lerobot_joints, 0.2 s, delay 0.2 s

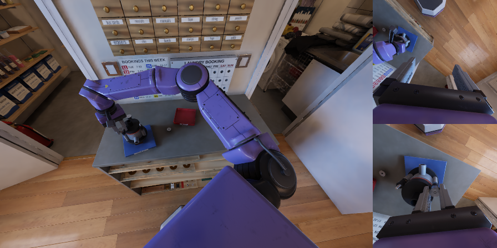R joints 111 11 64 68 90 94 -159, 580 -40 161, 0 0 -100, -1 100 0, 24. L joints 152 -1 14 48 43 -133 60, 540 171 484, 0 0 -100, 0 100 0, 94. Torso joints 779. Base. Head -40 50. Camera 109 -49 630, 49 -41 -77, -64 -77 0
{"right_j1.pos": 110.5, "right_j2.pos": 10.9, "right_j3.pos": 63.6, "right_j4.pos": 68.0, "right_j5.pos": 89.6, "right_j6.pos": 93.7, "right_j7.pos": -159.1, "right_grip.pos": 26, "left_j1.pos": 152.3, "left_j2.pos": -1.4, "left_j3.pos": 14.0, "left_j4.pos": 47.7, "left_j5.pos": 43.3, "left_j6.pos": -132.7, "left_j7.pos": 60.4, "left_grip.pos": 100, "t1.pos": 779.4, "forward.pos": 0.0, "left.pos": 0.0, "turn_left.pos": 0.0, "pan.pos": -39.9, "tilt.pos": 50.4}

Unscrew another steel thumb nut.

{"right_j1.pos": 110.9, "right_j2.pos": 10.7, "right_j3.pos": 63.0, "right_j4.pos": 67.9, "right_j5.pos": 90.4, "right_j6.pos": 93.3, "right_j7.pos": -135.3, "right_grip.pos": 42, "left_j1.pos": 152.2, "left_j2.pos": -1.4, "left_j3.pos": 14.0, "left_j4.pos": 47.6, "left_j5.pos": 43.4, "left_j6.pos": -132.7, "left_j7.pos": 60.5, "left_grip.pos": 100, "t1.pos": 779.2, "forward.pos": 0.0, "left.pos": 0.0, "turn_left.pos": 0.0, "pan.pos": -39.8, "tilt.pos": 50.4}
